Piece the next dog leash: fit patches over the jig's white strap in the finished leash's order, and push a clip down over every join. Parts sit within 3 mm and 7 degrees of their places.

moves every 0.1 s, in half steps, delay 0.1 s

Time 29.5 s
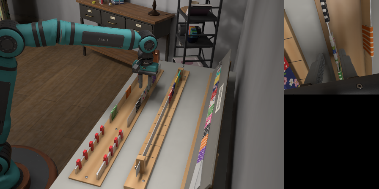C532 R505682561500600500404500529030

R496526499
hold
hold
hold
R498496499500500500470
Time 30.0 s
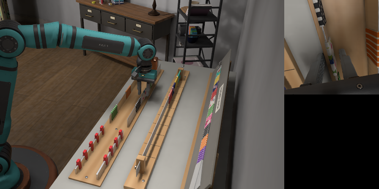C532 R504690561500600500404500530030

hold
hold
hold
R497492501
R497472501
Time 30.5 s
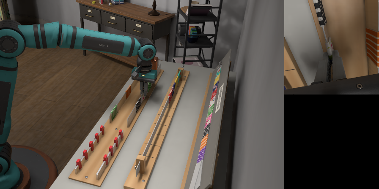C532 R504690561500600500404500530006

R498446499
R501412496
R508392488
R530400462
R554426435
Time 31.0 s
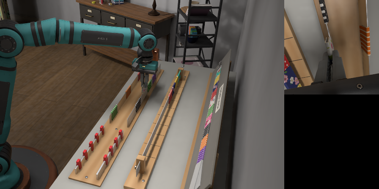C532 R505676560500600500404500530006

R575460411
R582482401
R583496399
R578504403
R566516421
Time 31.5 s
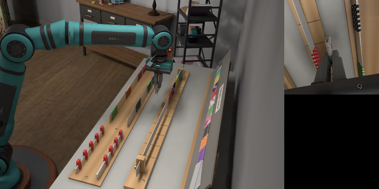C532 R521669543500600500404499530006

R547522442
R525518469
hold
R501500496
hold
